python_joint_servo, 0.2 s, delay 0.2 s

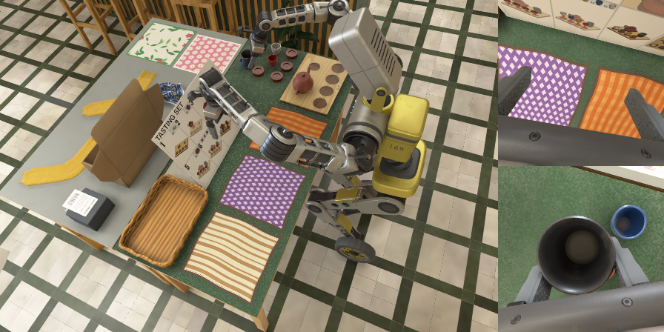R joints 111 34 -112 67 109 -65 1, 623 -209 95, 34 18 -92, 48 -88 0, 59. L joints 131 29 -122 64 125 -98 27, 520 237 220, 0 0 -100, 0 -100 0, 110. Torso joints 236. Base. Camera 34 868 1186, 29 -44 -85, -91 -40 -10
right.servo_j([1.933, 0.591, -1.956, 1.175, 1.900, -1.139, 0.023])
right.gripper.move(0.059)
left.servo_j([2.282, 0.508, -2.123, 1.111, 2.182, -1.711, 0.473])
left.gripper.move(0.110)
torso.move(0.236)
base.move(0.000, 0.000, 0.000)

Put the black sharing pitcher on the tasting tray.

right.servo_j([2.045, 0.839, -2.018, 1.506, 1.847, -1.128, 0.098])
right.gripper.move(0.055)
left.servo_j([2.282, 0.509, -2.123, 1.113, 2.181, -1.709, 0.474])
